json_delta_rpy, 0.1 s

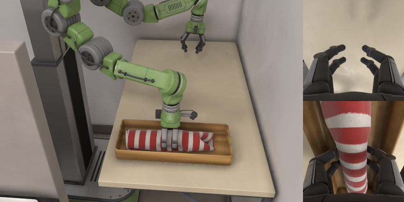R 415 -344 833, -1 1 -100, 4 -100 -1, 53, tips 18 -36 146, 18 33 146, -18 35 147, -18 -33 146. L 475 230 909, -9 0 -100, 100 2 -9, 40, tips 18 28 146, 18 -28 147, -18 -28 147, -18 28 146. Base. Camera 462 -1196 1655, -11 79 -60, 99 12 -1

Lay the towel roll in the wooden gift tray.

{"right": {"position": {"x": -0.2, "y": -0.1, "z": -1.7}, "rotation": {"roll": -0.2, "pitch": -0.2, "yaw": -0.1}, "grip": 0.30, "thumb": {"thumb_x": 0.0, "thumb_y": -3.9, "thumb_z": 1.9}, "index": {"index_x": 0.0, "index_y": 5.3, "index_z": 4.0}, "middle": {"middle_x": 0.0, "middle_y": 6.0, "middle_z": 4.7}, "ring": {"ring_x": 0.0, "ring_y": -6.0, "ring_z": 4.7}}}
